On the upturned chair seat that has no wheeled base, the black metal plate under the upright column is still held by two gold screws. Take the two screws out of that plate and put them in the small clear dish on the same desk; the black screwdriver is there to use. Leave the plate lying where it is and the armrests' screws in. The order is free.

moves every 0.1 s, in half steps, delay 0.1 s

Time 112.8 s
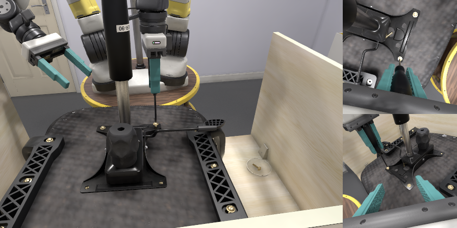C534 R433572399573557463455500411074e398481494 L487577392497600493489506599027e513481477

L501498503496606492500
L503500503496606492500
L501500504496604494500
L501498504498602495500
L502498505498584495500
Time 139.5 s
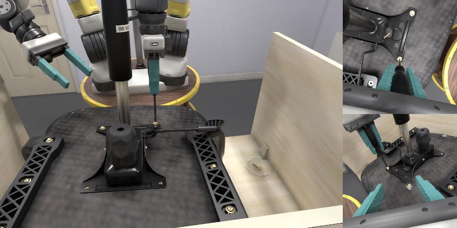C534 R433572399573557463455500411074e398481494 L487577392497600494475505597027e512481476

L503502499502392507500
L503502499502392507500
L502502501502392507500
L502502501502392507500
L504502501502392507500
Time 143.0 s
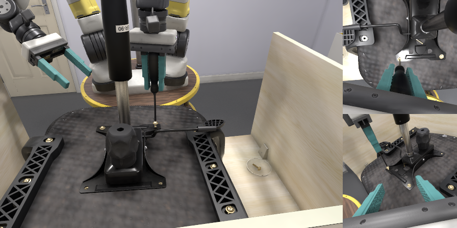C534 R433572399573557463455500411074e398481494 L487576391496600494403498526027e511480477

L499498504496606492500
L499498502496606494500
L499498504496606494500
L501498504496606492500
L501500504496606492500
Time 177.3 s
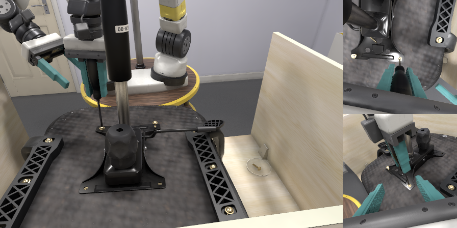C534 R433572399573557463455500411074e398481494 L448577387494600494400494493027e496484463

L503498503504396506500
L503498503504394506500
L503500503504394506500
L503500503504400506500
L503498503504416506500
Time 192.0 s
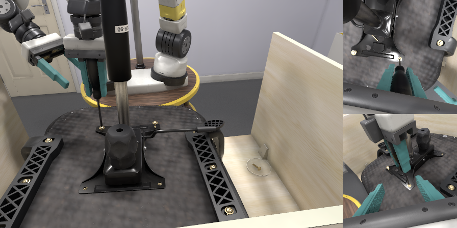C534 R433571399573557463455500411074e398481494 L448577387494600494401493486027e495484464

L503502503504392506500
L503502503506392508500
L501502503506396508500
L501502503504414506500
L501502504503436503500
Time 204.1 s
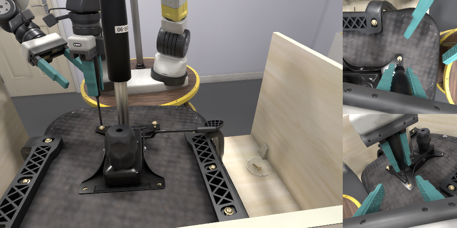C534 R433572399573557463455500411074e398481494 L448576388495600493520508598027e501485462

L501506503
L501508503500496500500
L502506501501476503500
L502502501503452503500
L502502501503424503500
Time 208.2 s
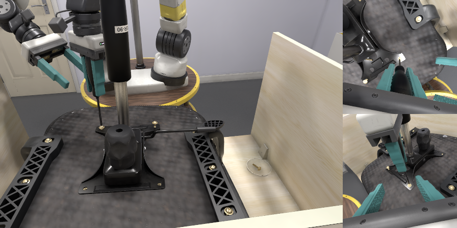C534 R433571399573557463455500411074e398481494 L448575387494600493430501572027e497484464

L502498505494608492500
L501498504494602494500
L501498504496584494500
L501498503497562497500
L501500503498534499500
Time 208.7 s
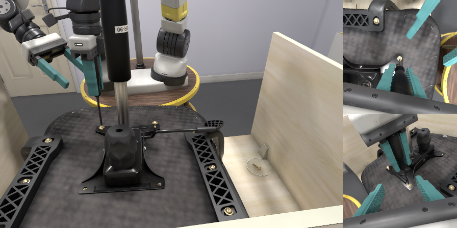C534 R433571399573557463455500411074e398481494 L448575388495600493513507599027e500484462

L501502503498512499500
L501506503
L501508503500496500500
L502506501501476503500
L502502501503452503500
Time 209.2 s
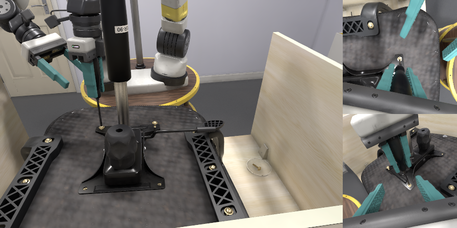C534 R433571399573557463455500411074e398481494 L448577387494600493516508598027e500485462

L502502501505424504500
L502502501504404506500
L504502501504394506500
L504502501504390506500
L504502501506390506500
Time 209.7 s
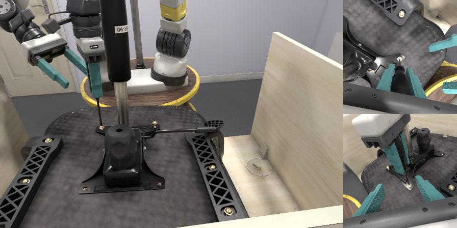C534 R433571399573557463455500411074e398481494 L448577387494600493443502582027e498484463

L504502501506390506500
L504502501506390506500
L504502501504392506500
L504502501504392506500
L504502501506390506500
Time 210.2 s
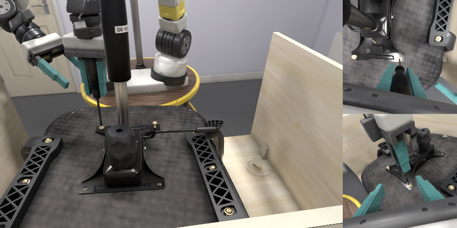C534 R433571399573557463455500411074e398481494 L448577387494600493400494496027e494484464

L504502501506390506500
L501502503504392506500
L501502504504392506500
L501502504504396506500
L501502503504412506500
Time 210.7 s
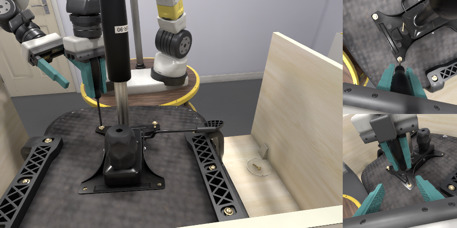C534 R433571399573557463455500411074e398481494 L448577387495600493458492409027e490483467

L501502503502436505500
L501502503501464503500
hold
L501502503
hold
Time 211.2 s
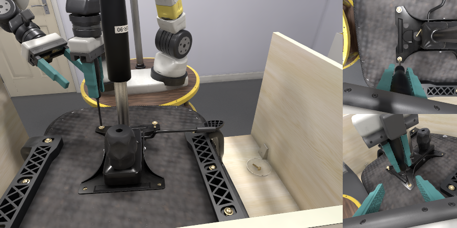C534 R433571399573557463455500411074e398481494 L448577387495600493487493401027e489483467

hold
L501496503
L501492503499502502500
L501490503498522499500
L503492503497548497500
L504496501496574494500
L502498501496594494500
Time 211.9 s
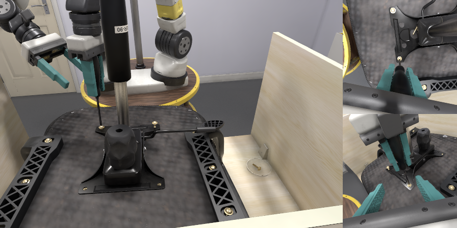C534 R433572399573557463455500411074e398481494 L448576387495600493470492405027e490483468

L502498501496604494500
L501498503494606494500e506502494
L501498503494606494500
L499498504494608492500
L501498503494608492500
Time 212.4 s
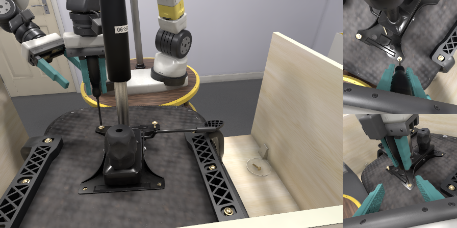C534 R433571399573557463455500411074e398481494 L448575387495600493402493480027e493483466

L501498503494606494500
L501498503494606494500
L501498504494606492500
L501498504494608492500
L501498504496608494500
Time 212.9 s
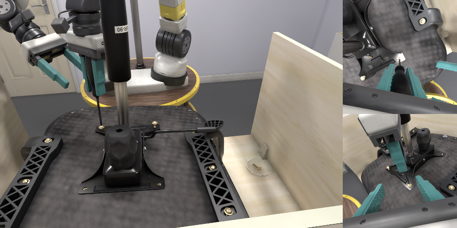C534 R433571399573557463455500411074e398481494 L448575387495600493424501564027e496484464

L503498503494606494500
L501498504494602494500
L501498504496586494500
L501498503497562497500
L501498503498534499500
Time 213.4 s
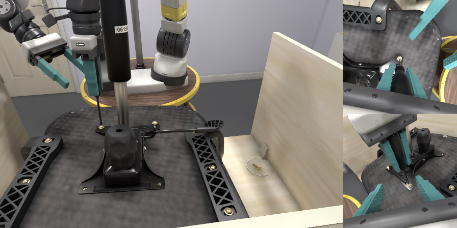C534 R433571399573557463455500411074e398481494 L448575388495600493508507599027e500484462

L501502503
L501506503
L501508503500496500500
L501504503500476500500
L501502503501452503500
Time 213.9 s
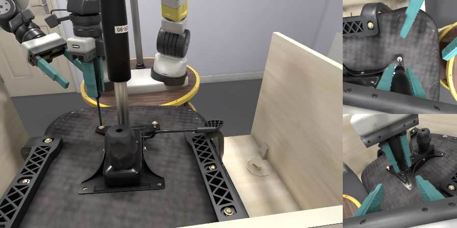C534 R433572399573557463455500411074e398481494 L448577387494600493521508597027e500485461

L502502501504426506500
L503502499506404506500
L502502501506394506500
L504502501504390506500
L504502501504390506500
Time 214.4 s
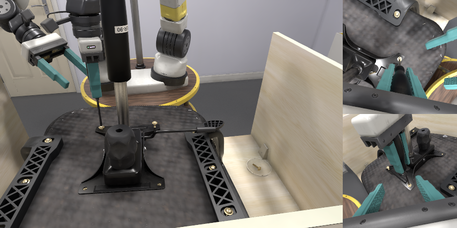C534 R433572399573557463455500411074e398481494 L448577387494600493443502582027e497484463

L504502499506392506500
L504502501506392506500
L504502501504390506500
L503502503504390506500
L504502501504392506500
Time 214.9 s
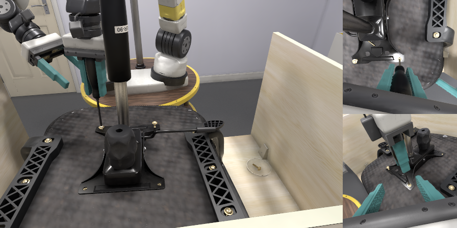C534 R433572399573557463455500411074e398481494 L448577387495600493400495506027e494484464

L504502501506392506500
L503502503506392508500
L502502505504392506500e477498511
L501502504504396506500
L501502503504414506500
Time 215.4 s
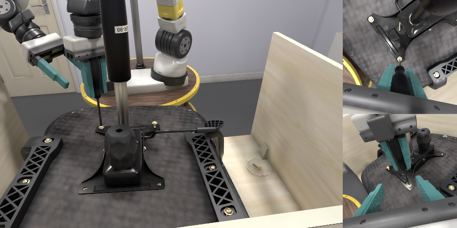C534 R433571399573557463455500411074e398481494 L448577387494600493442491419027e490483467

L501502503502436505500
L501502503501464503500
hold
hold
L501496503
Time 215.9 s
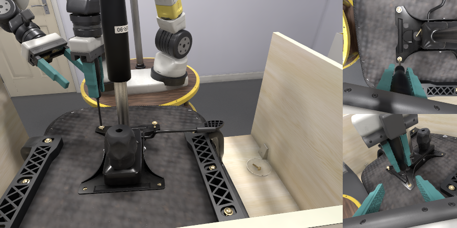C534 R433571399573557463455500411074e398481494 L448577387495600493487493401027e488483468

L501492503500502500500
L501490503498522499500
L501492503497548497500
L503496503496574494500
L502498501496594494500
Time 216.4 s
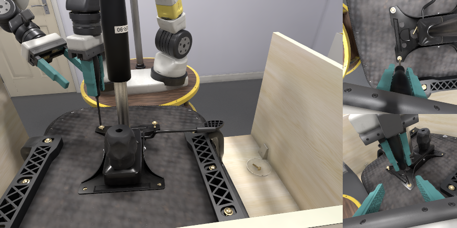C534 R433571399573557463455500411074e398481494 L448575387495600493470492405027e489483468

L502498501496604494500
L502498501494606494500
L501498503494606494500
L501498503494606492500
L501498503494608492500
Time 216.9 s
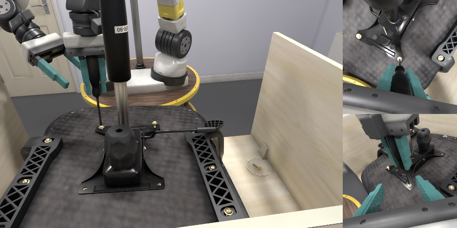C534 R433571399573557463455500411074e398481494 L448575387494600493405493470027e493483466

L501498503494608494500
L501498504494606494500
L501498504494606494500
L501498504494608492500
L501498504494608492500
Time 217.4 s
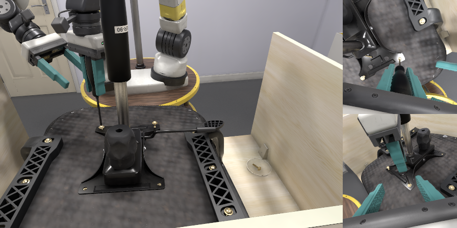C534 R433571399573557463455500411074e398481494 L448575387495600493424500565027e496484464

L501498504494606494500
L501498503496602494500
L501498503496586494500
L501498503495562496500
L501500504496534499500
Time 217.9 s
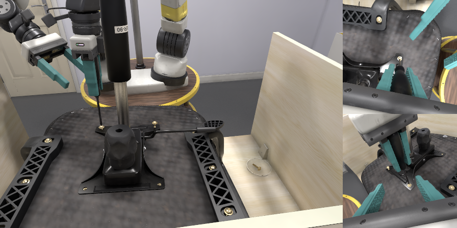C534 R433572399573557463455500411074e398481494 L448575387495600493508507599027e500484462

hold
L501506503
L502508501500496500500
L502506501502476501500
L502502501503452503500
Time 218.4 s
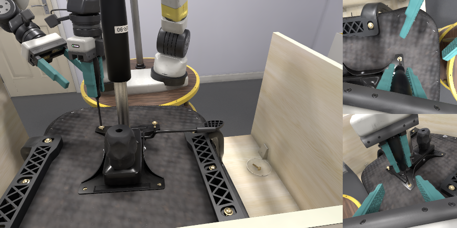C534 R433571399573557463455500411074e398481494 L448577387494600493522508597027e500485462

L502502501502424505500
L502502501504404506500
L502502501506394506500
L504502499506390506500
L504502501504390506500
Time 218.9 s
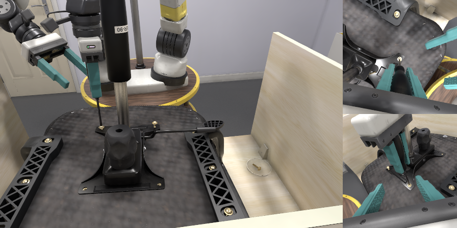C534 R433571399573557463455500411074e398481494 L448577387495600494452503588027e498484462

L504502501504392506500
L504502501504390506500e478498509
L504502501506390506500
L504502501506392506500
L504502501504392506500
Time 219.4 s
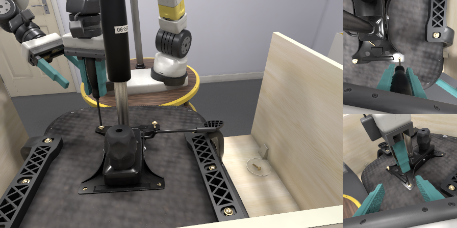C534 R433571399573557463455500411074e398481494 L448576387495600494400495506027e493484465

L503502503504390506500
L503502503504390506500
L503502503506392508500
L503502503504396508500
L501502504504412506500
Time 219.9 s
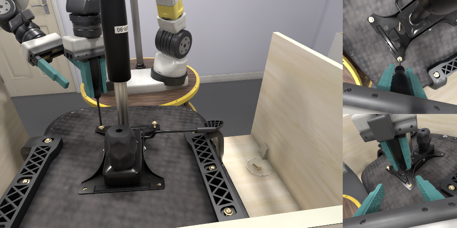C534 R433571399573557463455500411074e398481494 L448576387494600493442491419027e490483467

L501502503503436503500
L501502503501464503500
L501502503
hold
hold
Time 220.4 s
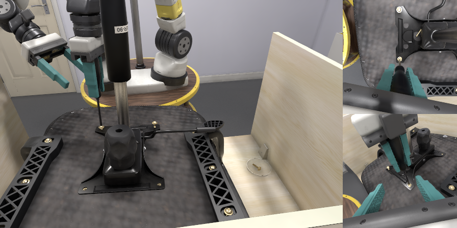C534 R433571399573557463455500411074e398481494 L448576387495600493487492401027e488483468

L501496503
L501492503500504500500
L501490503498522499500
L501492503497546497500
L504496501496574494500
L502498501496596494500
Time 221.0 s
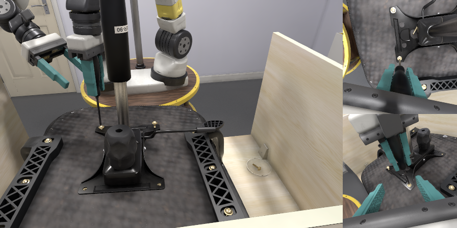C534 R433571399573557463455500411074e398481494 L448575387495600493463492407027e490483468

L502498501496604494500
L501496503494606494500
L501498503494606494500
L501498503494606492500
L501498503494606492500
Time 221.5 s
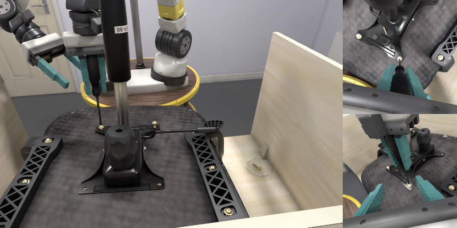C534 R433571399573557463455500411074e398481494 L448575387494600493405492470027e493483466

L501498503494606494500
L501498503494608494500
L501498504494608494500
L501498504494606492500
L501498504494606492500
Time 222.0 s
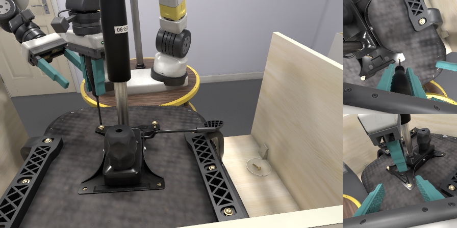C534 R433572399573557463455500411074e398481494 L448575387495600493424500565027e497484464

L501500504494608494500
L501500504496604494500e506502494
L501498503496584494500
L501498503495562496500
L503498503496534499500
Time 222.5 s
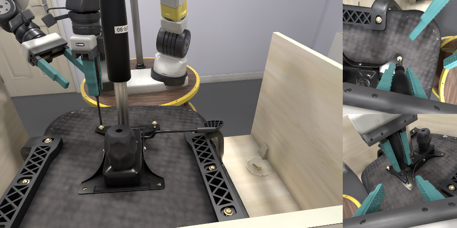C534 R433572399573557463455500411074e398481494 L448575387495600494507507600027e499484462

L501500503
L499506502500502500500
L501510503500496500500
L501506503502476501500
L502502501503452503500
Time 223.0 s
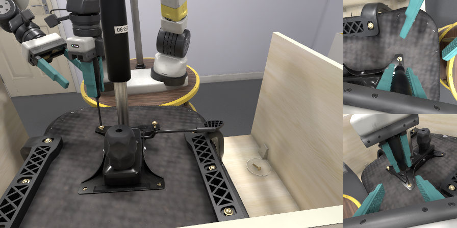C534 R433571399573557463455500411074e398481494 L448576387494600493522508597027e499484462

L502502501504424506500
L504502501504404506500
L502502501504394506500
L504502501506390506500
L504502499506390506500
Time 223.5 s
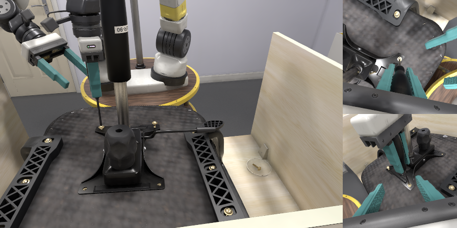C534 R433571399573557463455500411074e398481494 L448576387495600493452503588027e497484463

L504502501506392506500
L504502501504392506500
L504502501504390506500
L504502501506390506500
L504502501506392506500
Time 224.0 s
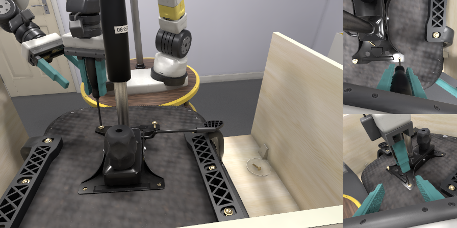C534 R433571399573557463455500411074e398481494 L448576387494600493400495506027e493484465

L503502503504392506500
L503502503504390506500
L503502503504390506500
L501502503504396506500
L501502503504414506500
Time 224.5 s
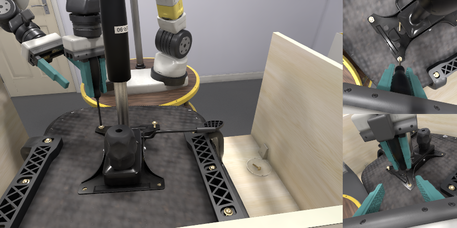C534 R433571399573557463455500411074e398481494 L448576387495600493442492419027e490483467

L501502503502436505500
L501502503501464503500
hold
L501502503
hold
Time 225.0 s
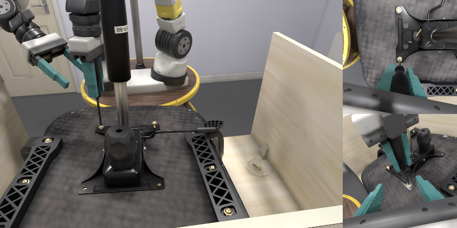C534 R433571399573557463455500411074e398481494 L448576387495600494487493401027e488483468

hold
L501496503
L501492503500502500500
L501490503498522499500
L503492503496546499500
L504496501495574496500
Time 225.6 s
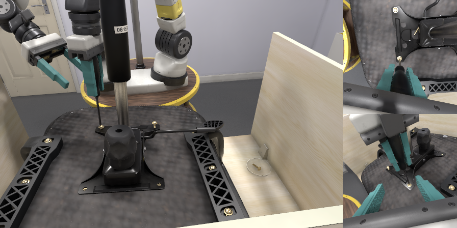C534 R433572399573557463455500411074e398481494 L448575387495600493476492403027e488483468

L502498501496596494500
L502498501494604492500
L501498503494606492500
L501498503494606494500e506502494
L501498503494606494500
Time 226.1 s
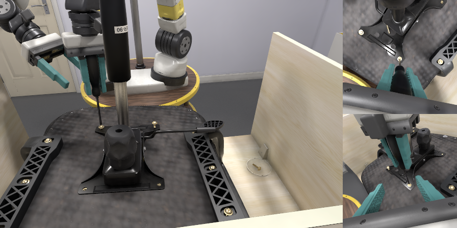C534 R433572399573557463455500411074e398481494 L448575387495600493408493461027e492483466

L501498504494606494500
L501498503494606492500
L501498503494608492500
L501498503494608492500
L501498504496606494500
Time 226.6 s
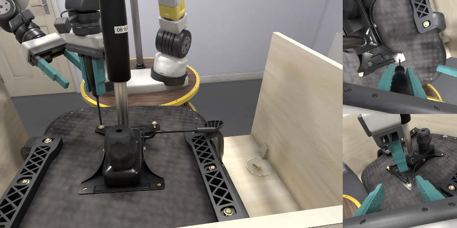C534 R433572399573557463455500411074e398481494 L448575387495600493418500557027e495484465

L501498504496606494500
L501498504494608494500
L501498504494604494500
L501498504496584494500
L501498503495562496500
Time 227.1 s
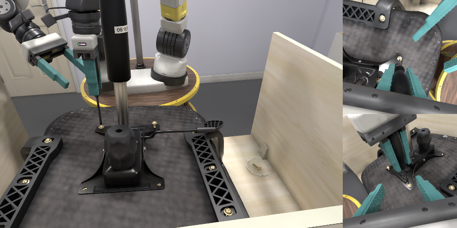C534 R433571399573557463455500411074e398481494 L448575387495600494501506600027e499484463

L501500503496534499500
hold
L501504503500502500500
L501508503500496500500
L502506501502476501500
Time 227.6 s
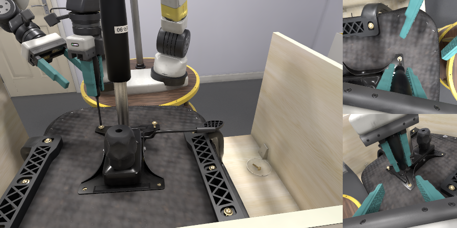C534 R433571399573557463455500411074e398481494 L448576387495600493522508597027e500484462

L502502501503452503500
L502502501504424506500
L502502501504404506500
L502502501504394506500
L504502501506392506500
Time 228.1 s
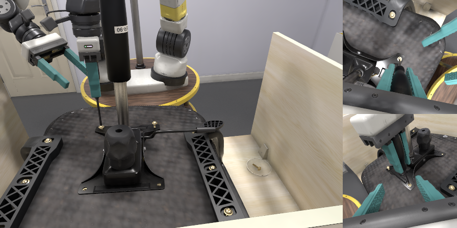C534 R433571399573557463455500411074e398481494 L448576387495600493461504592027e498484463

L504502499506390508500
L504502501506390506500
L504502501504392506500
L504502501504392506500
L504502501506390506500
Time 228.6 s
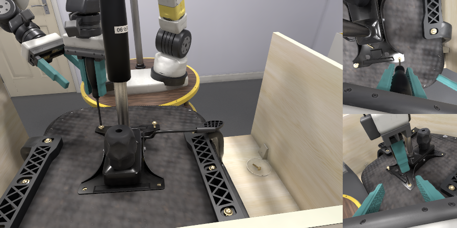C534 R433571399573557463455500411074e398481494 L448576387494600493401495516027e494484465

L504502501506390506500e476500506
L503502503504392506500
L501502503504392506500
L501502503504392506500
L501502503504396506500
